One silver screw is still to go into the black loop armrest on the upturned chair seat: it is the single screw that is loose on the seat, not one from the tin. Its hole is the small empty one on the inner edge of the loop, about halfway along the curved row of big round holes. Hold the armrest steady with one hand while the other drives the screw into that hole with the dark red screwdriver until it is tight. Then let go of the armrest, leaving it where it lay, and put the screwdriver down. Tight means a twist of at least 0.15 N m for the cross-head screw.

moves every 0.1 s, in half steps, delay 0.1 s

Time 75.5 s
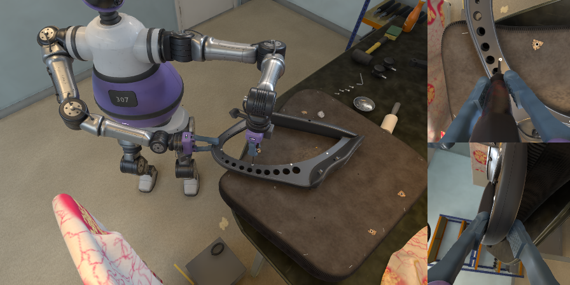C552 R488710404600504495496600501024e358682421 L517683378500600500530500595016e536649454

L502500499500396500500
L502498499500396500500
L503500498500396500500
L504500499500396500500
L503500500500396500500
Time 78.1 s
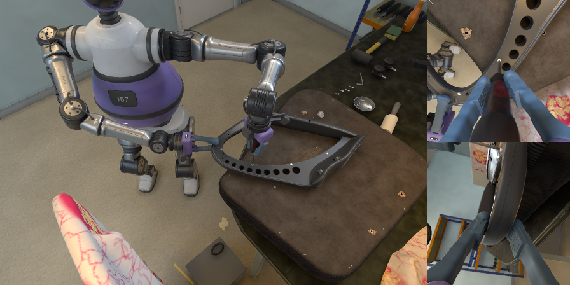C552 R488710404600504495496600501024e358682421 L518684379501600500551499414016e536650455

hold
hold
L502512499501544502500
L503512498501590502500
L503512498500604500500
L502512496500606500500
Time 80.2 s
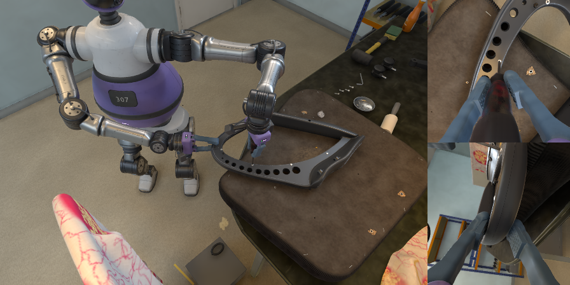C552 R488710404600504495496600501024e358682421 L517685378500600501476499597016e536649454

L500512500498608501500
L502512499498606501500
L502512499498606501500
L500512500498608501500
L501512502500600500500
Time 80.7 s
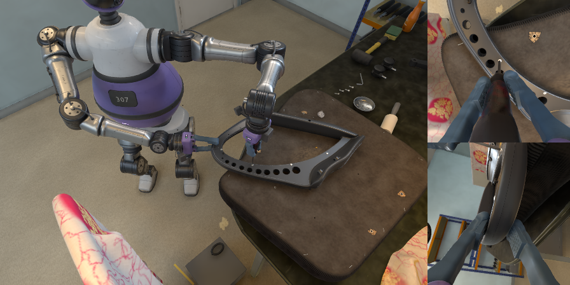C552 R488710404600504495496600501024e358682421 L517685379500600501569500573016e536650454

L502506499500562500500
L502500499500524500500
L502496499
L500492500498494501500
L499494498498456501500
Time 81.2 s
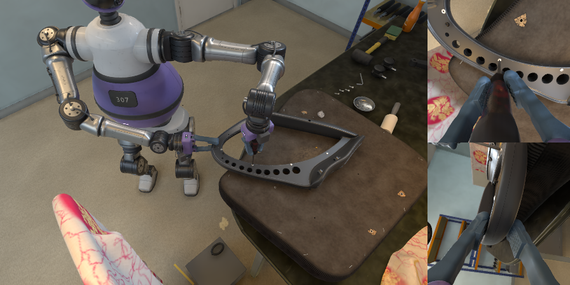C552 R488710404600504495496600501024e358683421 L518684379500600500591500543016e536650454

L499498498500416500500
L500500497502400499500e498494497
L500500497500396500500
L500500497500396500500
L502500499500396500500
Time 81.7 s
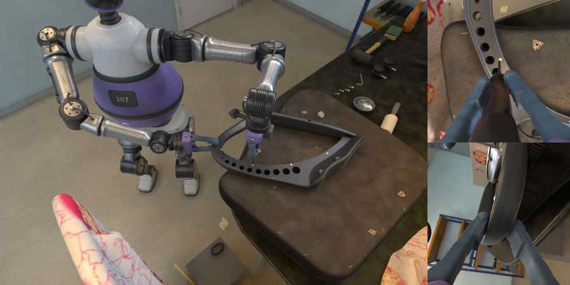C552 R488710404600504495496600501024e358682421 L517684379500600500530500596016e536650454

L502500496500396500500
L502500499500396500500
L502500499500396500500e500496503
L503500500500396500500
L503500500500396500500
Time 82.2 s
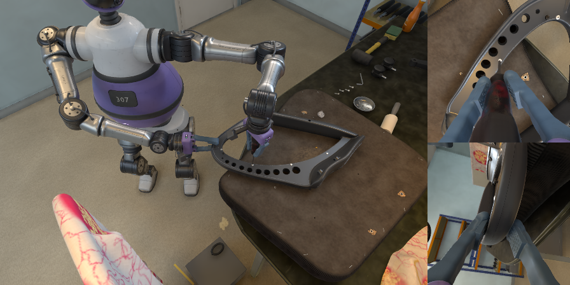C552 R488710404600504495496600501024e358682421 L518684378500600500436500577016e536650453

L503500500500396500500
L503500500499396498500
L503500500500396500500
L503500500500396500500
L501500502500396500500e500496503
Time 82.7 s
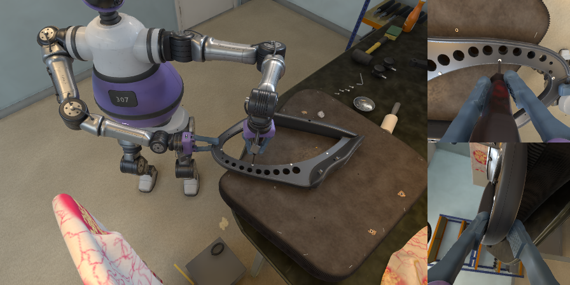C552 R488710404600504495496600501024e358682421 L519684378500600500401500487016e536650453

L501500502500396500500
L501498502500396500500
L500500503500396500500
L500500503500394500500
L500500503500396500500
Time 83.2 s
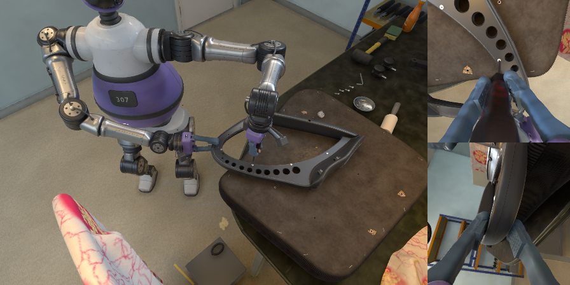C552 R488710404600504495496600501024e358682421 L519684379500600500458500409016e536650454

L500500503500396500500
L498500501500396500500e500496503
L498500501500402500500
L498502501500440500500
L500508500
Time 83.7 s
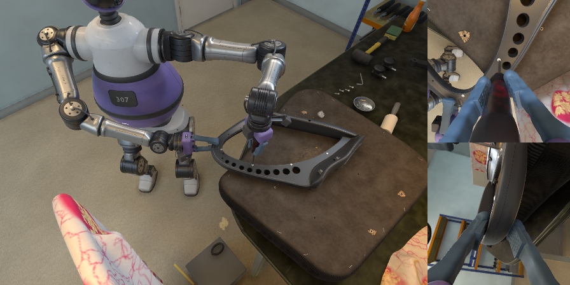C552 R488710404600504495496600501024e358682421 L518684379500600500548500412016e536650455

L502510499500496500500
L500512500
L500512500
hold
hold
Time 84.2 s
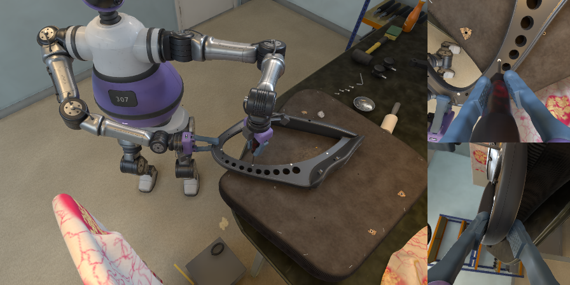C552 R488710404600504495496600501024e358682421 L518685380500600500552499414016e536650455

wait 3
L502512499501546502500
L503512498501590502500
L503512498500604500500
L502512496500606500500
L502512496500608500500
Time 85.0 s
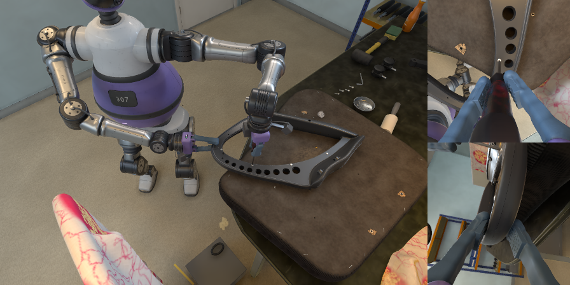C552 R488710404600504495496600501024e358682421 L519685379500600500501500400016e536650455

L502512496500608500500e498496501
L502512496500608500500e500496500
L502512496500606500500e501500504
L500512497500606500500
L500512497500606500500
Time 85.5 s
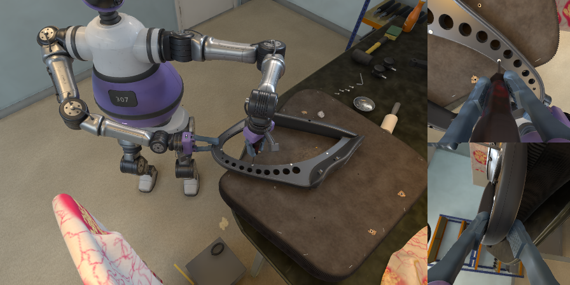C552 R488710404600504495496600501024e358682421 L519685379500600500416500445016e536650454

L500512497500608500500
L500512497500608500500
L500512497500606500500
L500512497498608501500
L499512498498608501500
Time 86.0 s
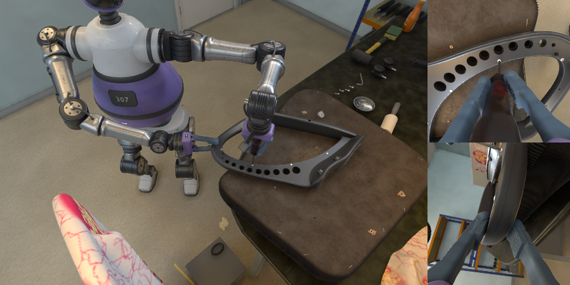C552 R488710404600504495496600501024e358682421 L518685378500600501409500541016e536650453

L499512498497606500500
L499512498499606498500e500496507
L500512500500608500500
L500512500498608501500
L502512499498608501500
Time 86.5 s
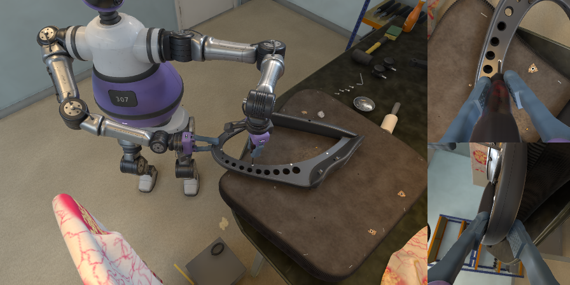C552 R488710404600504495496600501024e358682421 L517685379500600501486500599016e536649454

L502512499500606500500
L500512500500606500500
L500512500498608501500
L502512499498600501500
L502506499500562500500
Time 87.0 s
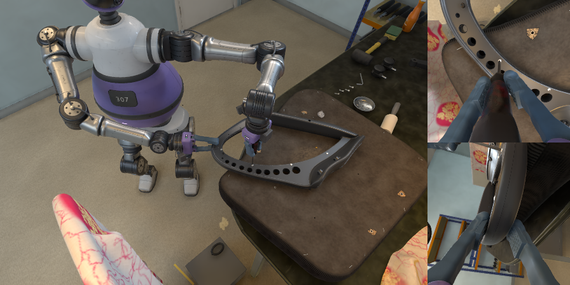C552 R488710404600504495496600501024e358682421 L517685379500600500576500565016e536650454

L500500497500524500500
L502496499
L500492500498494501500
L499494498498456501500
L499498498500416500500e498492501
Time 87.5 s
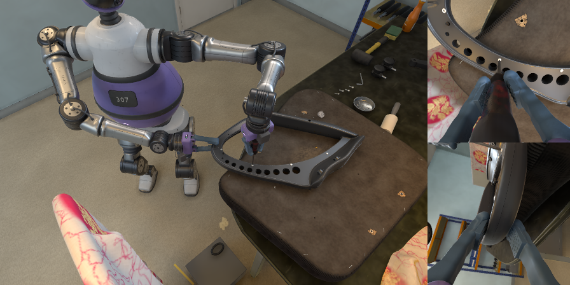C552 R488710404600504495496600501024e358682421 L518684379500600500590500544016e536650454

L500500497502400499500
L500500497500398500500
L500500497500396500500
L502500499500396500500
L502500499500396500500
